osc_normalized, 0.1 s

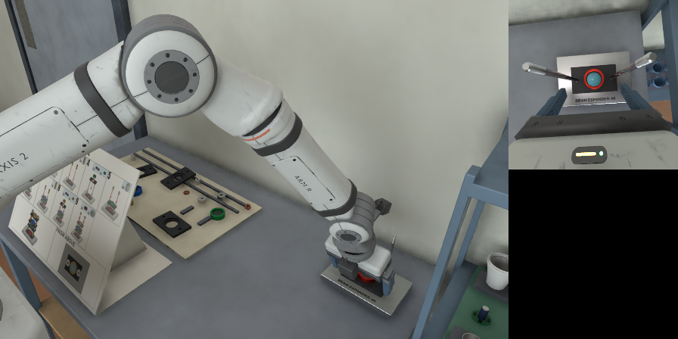R 666 -349 47, 42 0 -91, 0 -100 0, 104. Base. Camera 93 -557 629, 65 57 -51, 66 -75 0

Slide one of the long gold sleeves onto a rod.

[-0.070, 0.096, 0.036, 0.005, -0.007, 0.064, -0.89, 0.000, 0.000, 0.000]
